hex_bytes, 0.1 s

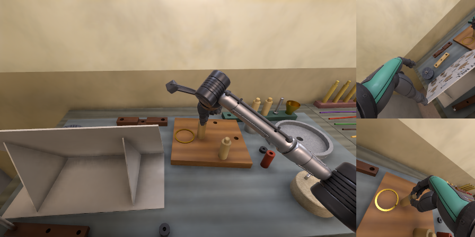R 92 353 441, -1 100 8, 29 -8 95, 7, tips 15 36 124, 24 59 125, 6 56 124, -11 43 56, -22 42 51. L -374 61 256, 0 100 0, -10 0 -99, 96, tips 15 12 123, 24 -105 124, 6 -106 125, -10 -40 66, -21 -39 60. Base. Head -4 29. Camera 475, 1 62 79, 100 -1 0

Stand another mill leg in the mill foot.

7F7802805800800800FFF800800800800800800800800800800800800800800800800800800800800800000800800800800800800800800800800800800800800800800800800800800
